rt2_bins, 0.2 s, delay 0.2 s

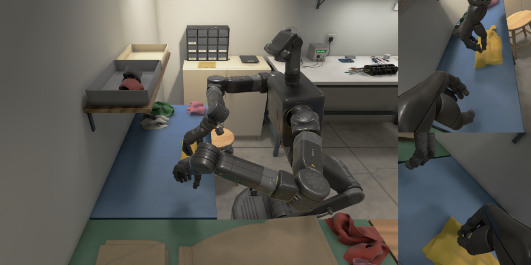R 500 187 866, 2 0 -100, 98 19 2, 0, tips 15 38 124, 21 51 126, 4 55 125, -12 56 122, -28 57 109. L 503 385 901, 1 -3 -100, -54 84 -3, 31, tips 15 -24 124, 21 -70 125, 4 -70 125, -13 -70 122, -27 -72 109. Base. Camera 480 1033 1538, -1 -84 -55, -100 1 0

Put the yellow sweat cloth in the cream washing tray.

0 128 130 122 128 128 125 229 128 127 128 127 128 127 128 130 128 128 129 127 128 129 128 128 128 128 128 128 128 173 128 128 128 128 128 128 128 128 128 128 128 128 128 128 128 128 128 128
